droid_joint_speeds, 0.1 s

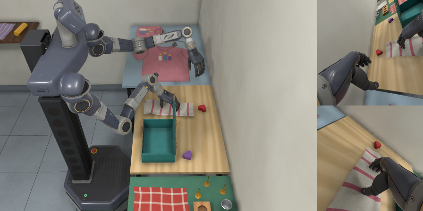R joints -29 36 -30 72 -16 -87 63, 487 110 15, 0 0 -100, 99 -13 0, 70, tips 15 4 125, 21 89 125, 4 89 125, -12 89 122, -27 89 109. L joints 34 71 -44 41 80 -86 -68, 641 274 152, 4 -6 -100, -44 90 -7, 67, tips 15 -6 125, 21 -88 126, 4 -87 126, -12 -88 121, -28 -90 109. Torso joints 549. Base. Camera 427 -1057 1178, 0 71 -70, 100 -1 -1

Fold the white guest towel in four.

[0.00, 0.00, 0.00, 0.00, 0.00, 0.00, 0.00, 0.46, 0.000, 0.000, 0.000, 0.000, 0.000, 0.000, 0.000, 0.000, 0.000, 0.000, 0.000, 0.000, 0.000, 0.000, 0.000, 0.00, 0.00, 0.00, 0.00, 0.00, 0.00, 0.00, 0.30, 0.000, 0.000, 0.000, 0.000, 0.000, 0.000, 0.000, 0.000, 0.000, 0.000, 0.000, 0.000, 0.000, 0.000, 0.000, 0.000, 0.000, 0.000, 0.00]
